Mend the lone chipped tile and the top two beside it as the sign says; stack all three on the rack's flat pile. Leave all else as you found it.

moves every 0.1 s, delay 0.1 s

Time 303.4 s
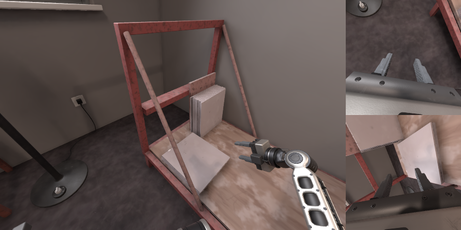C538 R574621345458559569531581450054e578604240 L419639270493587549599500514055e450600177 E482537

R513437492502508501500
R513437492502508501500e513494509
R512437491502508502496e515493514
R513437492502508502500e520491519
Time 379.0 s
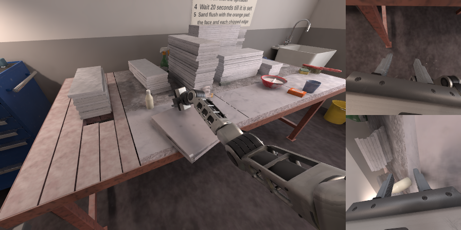C538 R497601414449550570529587460050e550578308 L419639270493587549599500514055e450600176 E482537

R515502480
R519505475
R523508471
R522508472
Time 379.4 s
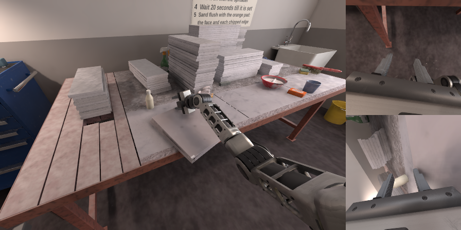C538 R503599406449548571528588461049e557585303 L419639270493587549599500514055e450600177 E482537

R521508473
R519506474497499498500e526509483
R510495482498498499500
R498483488499496500500
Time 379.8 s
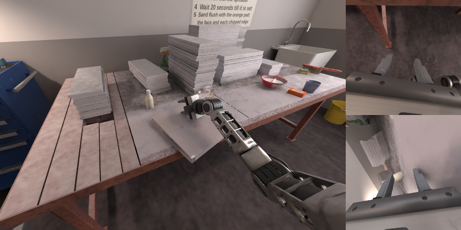C538 R510599396449548571528588461049e567591294 L419639270493587549599500514055e450600177 E482537

R481477480504489505500
R469482465508482510500
R464487456510479513500
R463487454511478514500
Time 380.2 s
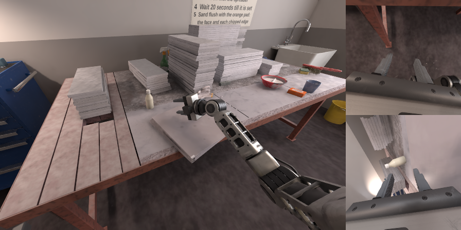C538 R501591385432537563526593473050e571592291 L419639270493587549599500514055e450600176 E482537

R463487452511477514500
R466488455510478513500
R479492472507486509500
hold
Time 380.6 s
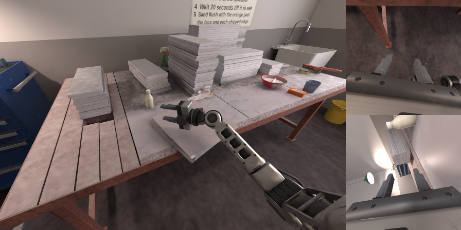C538 R486586366410514542512599494050e573596284 L419639270493587549599500514055e450600176 E482537

hold
hold
R500499500
hold
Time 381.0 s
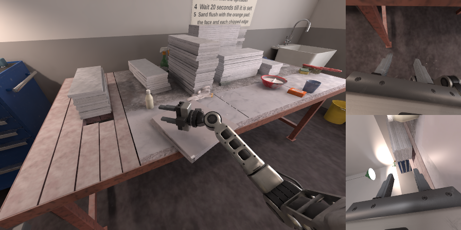C538 R486586365409512540511599495050e572597283 L419639270493587549599500514055e450600176 E482537

R504502515497505497500
R513505540493513492500
R519507559490519488500
R522507564490521486500
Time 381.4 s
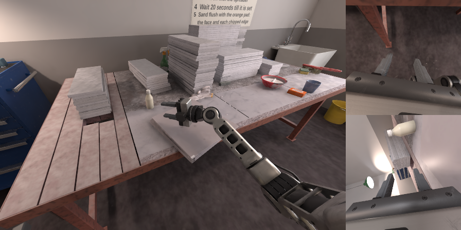C538 R488587373414519547516598489050e572595287 L419639270493587549599500514055e450600176 E482537

R522508564490522486500
R523508563489522487500
R516512555491518489500
R504518542494512493500
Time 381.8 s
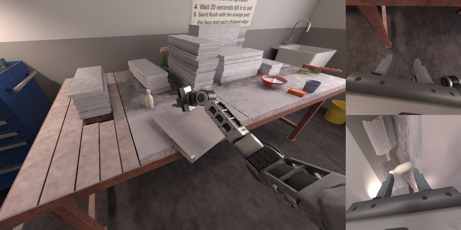C538 R498590403441545567528590465050e563585302 L419639270493587549599500514055e450600176 E482537

R496523527497506496500
R494524515
R498519503
R504511493
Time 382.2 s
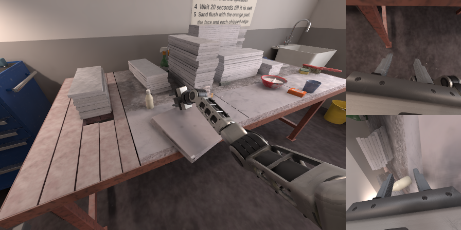C538 R497599413449550570530587460050e553578308 L419639270493587549599500514055e450600176 E482537

R511504485
R516502479
R520505474
R522506472
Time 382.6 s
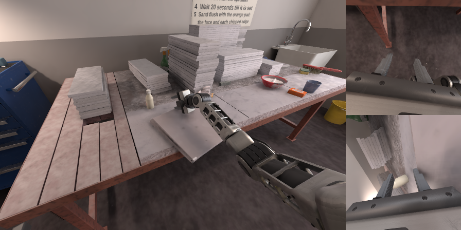C538 R502600407448548571529588461049e558583304 L419639270493587549599500514055e450600176 E482537

R521506473
R520506473
R514499478
R504487487499498500500
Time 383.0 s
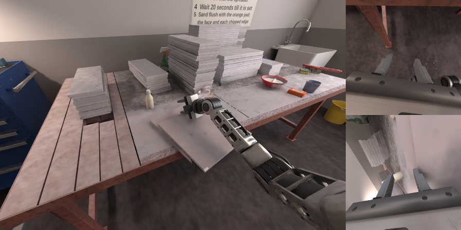C538 R510599396448548571529588461049e568589296 L419639270493587549599500514055e450600176 E482537

R489479486502493504500
R475480473506485508500
R466485460509480512500e515506484
R463486455511478514500e513507482
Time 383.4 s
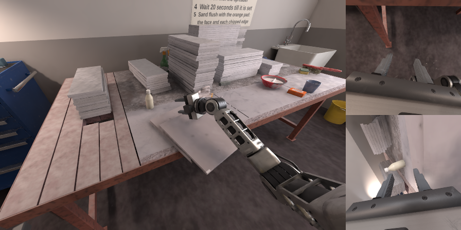C538 R503592387435540564527592470050e572591293 L419639270493587549599500514055e450600176 E482537

R463487454511477514500
R464487453511477514500
R472489463509483511500
R487494482505492506500
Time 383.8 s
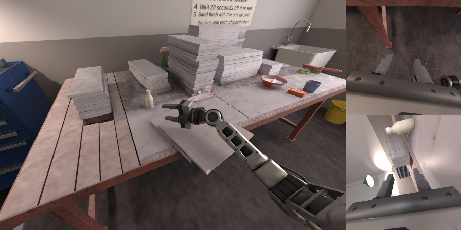C538 R488587367411516543514599492050e576594286 L419639270493587549599500514055e450600176 E482537

R497498496
R500500500500499500500
hold
hold
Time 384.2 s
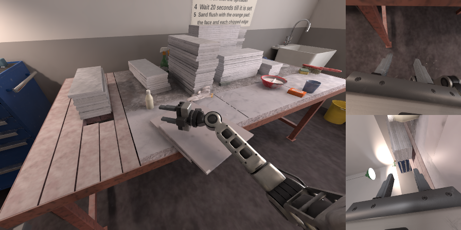C538 R486586365409512540511599496050e574596284 L419639270493587549599500514055e450600176 E482537

B498500496
B494500486
B489500472
R502500500 B483501457
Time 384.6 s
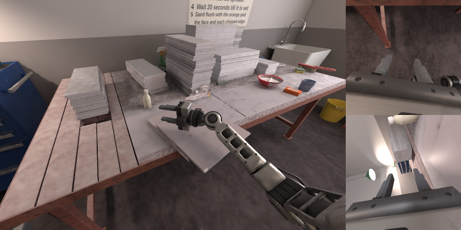C538 R486586365409512540511599495050e574596285 L419639270493587549599500514055e450600176 E482537

L501500501 B477501445
B473501436
R501499500 B472502430
B471502427
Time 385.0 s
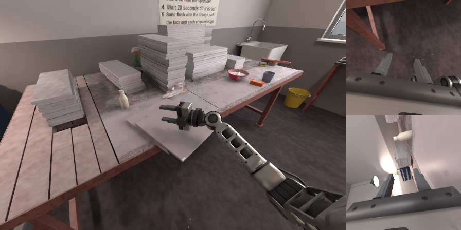C538 R486586365409512540511599495050e572596288 L419639270493587549599500514055e450600177 E482537

B471502427
B472502432
B475502439
B480501450
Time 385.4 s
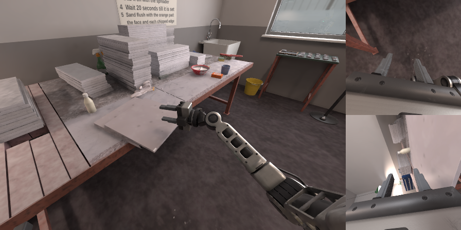C538 R486586365409512540511599495050e572596287 L419639270492587549599500514055e450600177 E482537

R499500500 B485501462
L499500500 B491500477
R498501500 B497500491
R498501500
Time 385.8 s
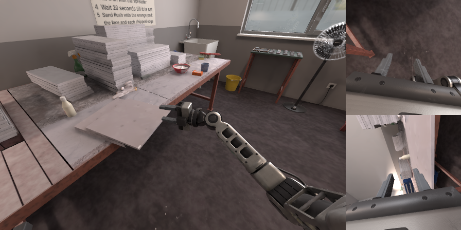C538 R486586365409512540511599496050e574596285 L419639270493587549599500514055e450600177 E482537

hold
L500500499
hold
hold
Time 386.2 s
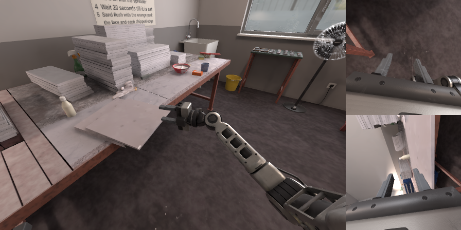C538 R486586365409512540511599495050e574596284 L419639270493587549599500514055e450600177 E482537

R500503500
R500520501
R499538503500501500500
R496544504
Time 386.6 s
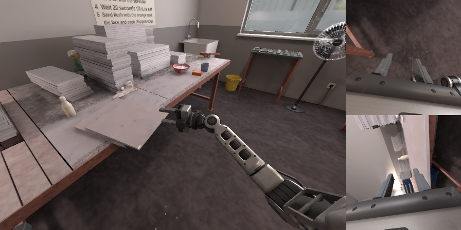C538 R486592365409512540511599495050e573597283 L419639270493587549599500514055e450600176 E482537

R493539506
R483525509
R474510512
R469503514
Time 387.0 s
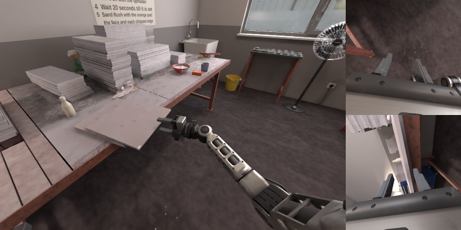C538 R480605369409512541511599496050e565600281 L419639270493587549599500514055e450600176 E482537

R469502514
R469502514
R472502513
R483502508
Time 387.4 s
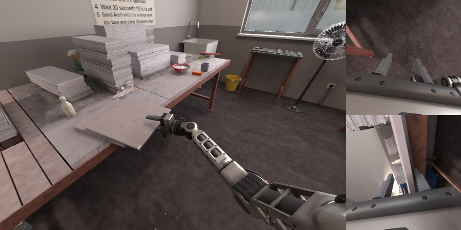C538 R467606375409512541511599496050e553598288 L419639270493587549599500514055e450600176 E482537

R494500502499500500475
R501495500
R501487500500500500468
R500480500
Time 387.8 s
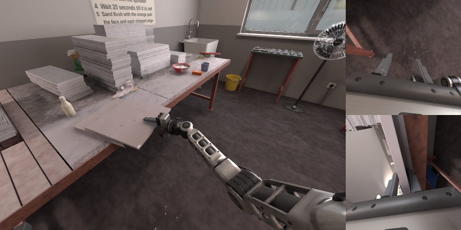C538 R464606375409512540510599495015e549596289 L419639270493587549599500514055e450600176 E482537

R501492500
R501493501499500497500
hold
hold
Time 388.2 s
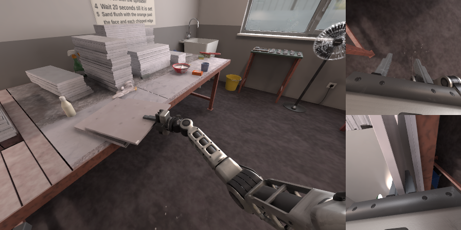C538 R464602375409510541509599496010e550596290 L419639270493587549599500514055e450600176 E482537

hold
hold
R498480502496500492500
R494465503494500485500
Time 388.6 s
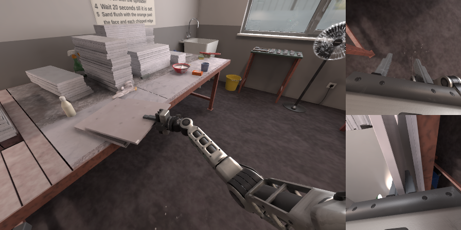C538 R464601376409512541511599495010e550596290 L419639270493587549599500514055e450600176 E482537

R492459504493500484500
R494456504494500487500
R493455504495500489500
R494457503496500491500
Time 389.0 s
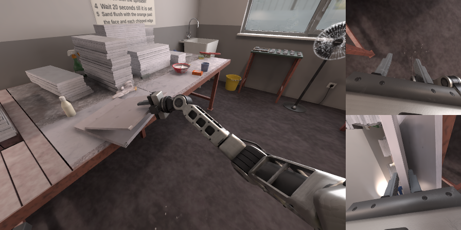C538 R461584377415536538533593485029e554585302 L419639270493587549599500514055e450600176 E482537

R496453502498500494500
R503447500500501497500
R522446495502504503500
R540456491504506507500
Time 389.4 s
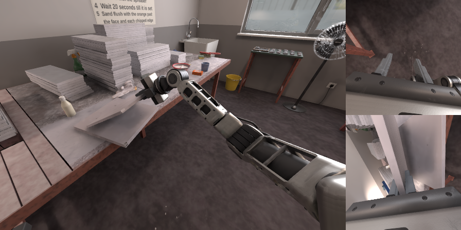C538 R462572377424554535549584476010e551573311 L419639270493587549599500514055e450600176 E482537

R553469489505508507500
R555476488505508507500
R555477487505508507500
R555476486506508508500e550508477
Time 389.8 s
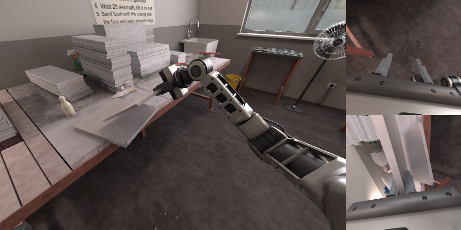C538 R484565372431557544548582469010e566573309 L419639270493587549599500514055e450600176 E482537

R557478486507509508500e551506473
R557480487507509507500e550504470
R557485488506509506500e549502466
R556489488506508506500e549500461
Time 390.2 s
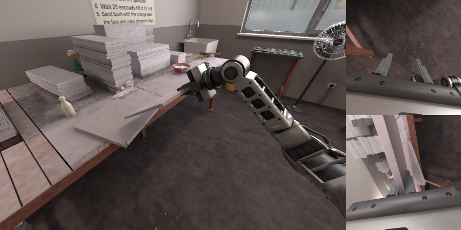C538 R508562366437557552543582462010e585574301 L419639270493587549599500514055e450600176 E482537

R557495488507509505500e547499455
R556498488507509505500e543499450
R556501488507510504500e536501447
R556502488507509504500
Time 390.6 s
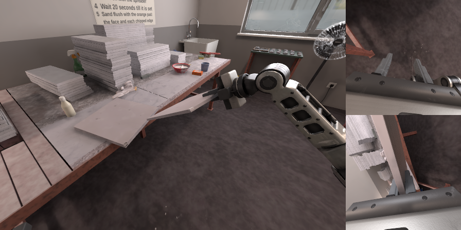C538 R533566360445559559539581456010e604571285 L419639270493587549599500514055e450600176 E482537

R557503489507509504500
R557504489507509504500
R557505489507510503500
R554503489507509503500
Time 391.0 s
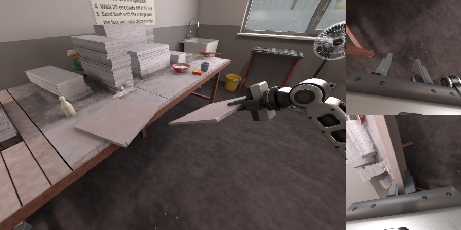C538 R557573355453560565534580450010e612574265 L419639270493587549599500514055e450600176 E482537

R535497493508506504500
hold
hold
hold
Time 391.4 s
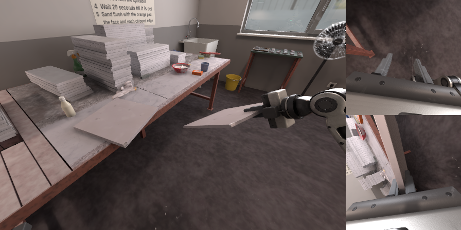C538 R569577352460562567531578446010e611579255 L419639270493587549599500514055e450600176 E482537

hold
B500500495
B501500486
B501500475
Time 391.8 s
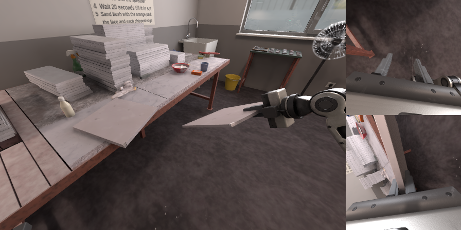C538 R569576352459562567532579447010e610579256 L419639270493587549599500514055e450600175 E482537

R501488500 B501500464
B501500455
R501487500 L500500500 B502500447
R499488500511500506500 L500500500 B502500440
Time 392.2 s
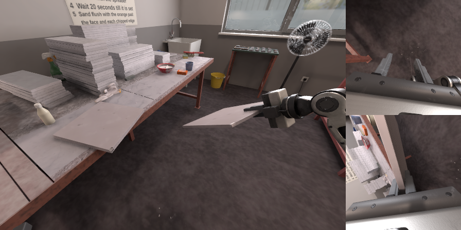C538 R569576352459561567532579447010e610579257 L419639270493587549599500514055e451600175 E482537

R499488500512500507500 B502500433
R500488500511501507500 B502500427
R500487500510501506500 B502500423
R499488500509501506500 B502500421
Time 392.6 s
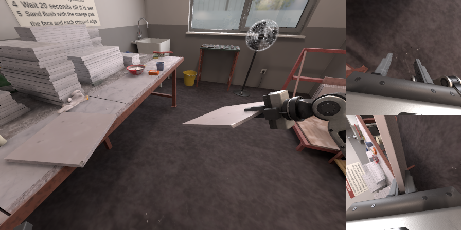C538 R569576352458558570530581450010e608581257 L419639270493587549599500514055e451600174 E482537

B503499420
R499488500508499506500 B503499420
R499488501508499506500 B503500422
B502500424
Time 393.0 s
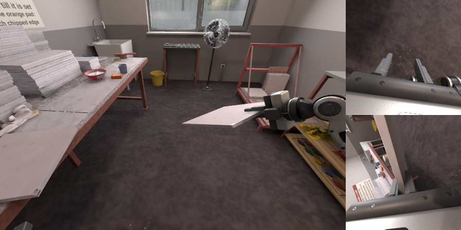C538 R569576352457558569529582450010e608581256 L419639270492587549599501514055e451600174 E482537

R497487500508500506500 B502500428
B502500434
R498488501507500506500 B502500441
B501500449
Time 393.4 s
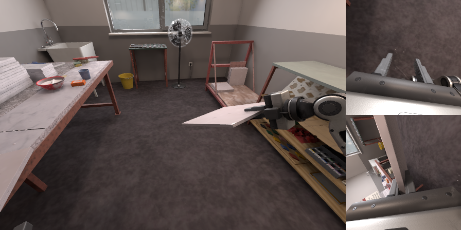C538 R569576352457558569528581449010e608581256 L419639270492587549599501514055e451600175 E482537

R498488501 B501500458
R497488500 B501500467
B501500477
R497488501508499506500 B500500487
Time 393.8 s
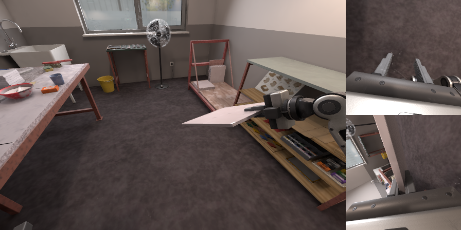C538 R569576352457559569528581448010e609581255 L419639270492587549599500514055e450600176 E482537

R497488501 L499500498 B501500496
R497488501 B503500499
B507500499
R499488501511501505500 B510500497
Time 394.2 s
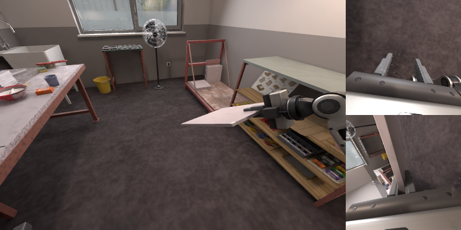C538 R569576352456559568528581448010e610581254 L419639270493587549599500514055e450600176 E482537

R499488501512501505500 B514500496
R499487501511500505500 B518500495
R499487501510499505500 B522500494
B525500493
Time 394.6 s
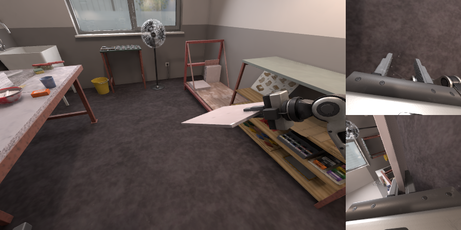C538 R569576352456557570528582451010e609582253 L419639270493587549599500514055e450600175 E482537

R499488501510501505500 B528500493
B532499492
B536499491
B539500489
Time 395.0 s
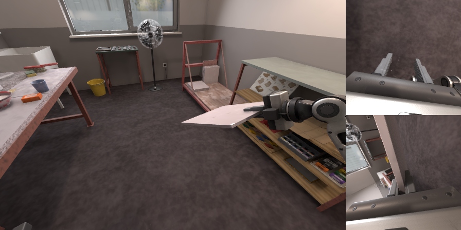C538 R569576352457556571528583452010e609582252 L419639270493587549599500514055e450600174 E482537

B542500489
B545500488
B547499487
B550499486
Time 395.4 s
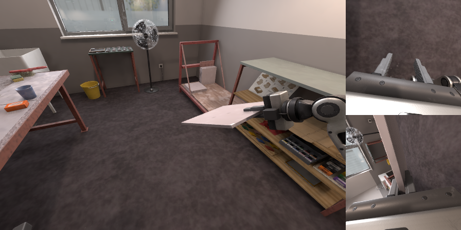C538 R569576352457556571528583452010e609582251 L419639270493587549599500514055e451600173 E482537

B553499486
R499487501510500505500 B556499486
B559499485
B561499484
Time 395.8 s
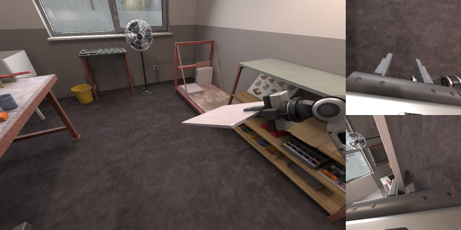C538 R569576352457556571529583452010e609582250 L419639270493587549599500514055e451600173 E482537

B563499483
B565499483
B567499482
B569499482
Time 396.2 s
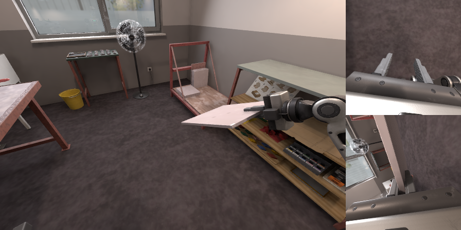C538 R569576352457556571528583452010e609582250 L419639270493587549599500514055e451600172 E482537

B571499481
B572499481
R499488500 B573499481
L500499499 B574499480
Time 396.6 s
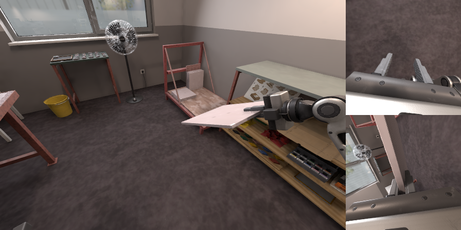C538 R569576352457556571528583452010e609582250 L419639270493587549599500514055e451600172 E482537

B575498480
B576498480
B576499480
B577499480
